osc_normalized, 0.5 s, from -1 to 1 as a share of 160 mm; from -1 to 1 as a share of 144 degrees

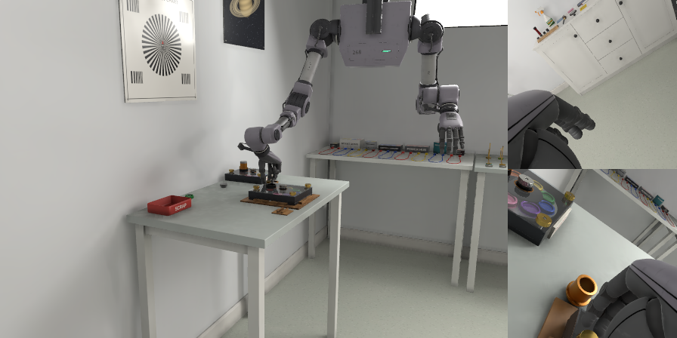R 334 -391 59, -1 0 -100, -95 32 1, 25, tips 15 27 125, 22 67 126, 5 67 125, -11 40 66, -27 37 60. L 310 280 215, 0 0 -100, -100 0 0, 96, tips 15 12 123, 26 -105 124, 5 -107 125, -16 -106 122, -40 -102 103. Base. Camera 1988 88 434, -93 -30 -19, -31 95 0

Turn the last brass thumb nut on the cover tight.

[0.000, 0.000, 0.000, 0.000, 0.000, 0.000, 0.71, 0.001, 0.016, 0.001, -0.006, -0.060, 0.001, 0.000, -0.046, 0.000, 0.000, 0.000, 0.000, 0.000, 0.000, 0.000, 0.000, 0.000, 0.000, 0.000, 0.000, 0.000, -1.00, 0.000, 0.000, 0.000, 0.000, 0.000, 0.000, 0.000, 0.000, 0.000, 0.000, 0.000, 0.000, 0.000, 0.000, 0.000, 0.000, 0.000, 0.000]
